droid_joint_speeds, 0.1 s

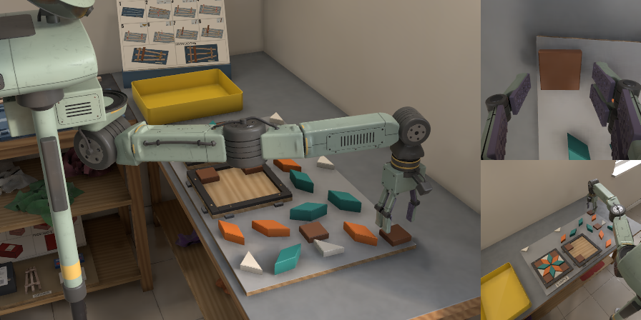R joints 45 99 -97 32 -80 94 73, 841 -348 70, 0 -1 -100, -100 -6 0, 68. Torso joints 618. Base. Camera 88 -1290 886, 31 81 -49, 93 -36 -1

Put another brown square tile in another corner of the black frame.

[0.08, -0.06, -0.01, 0.15, -0.02, -0.09, 0.06, 0.43, 0.000, 0.000, 0.000, 0.00]
